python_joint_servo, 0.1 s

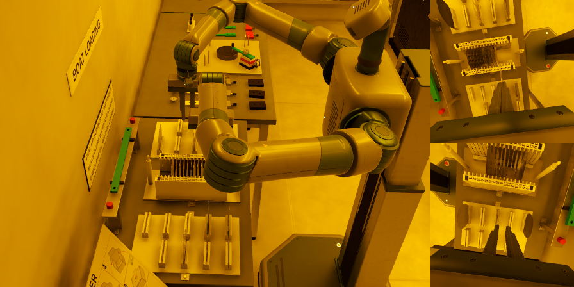R joints 102 40 -103 106 97 -82 -25, 590 -198 155, 0 0 -100, 100 0 0, 19. L joints 105 30 -94 118 102 -87 -2, 500 91 217, 1 0 -100, -100 0 -1, 0. Torso joints 682. Base. Camera 476 1219 1191, 1 -77 -63, -100 -2 2
right.servo_j([1.778, 0.693, -1.796, 1.858, 1.693, -1.434, -0.431])
right.gripper.move(0.019)
left.servo_j([1.825, 0.523, -1.635, 2.062, 1.780, -1.525, -0.044])
left.gripper.move(0.000)
torso.move(0.682)
base.move(0.000, 0.000, 0.000)

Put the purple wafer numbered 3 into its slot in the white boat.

right.servo_j([1.782, 0.826, -1.809, 1.905, 1.677, -1.449, -0.514])
left.servo_j([1.814, 0.381, -1.629, 1.993, 1.772, -1.508, 0.029])
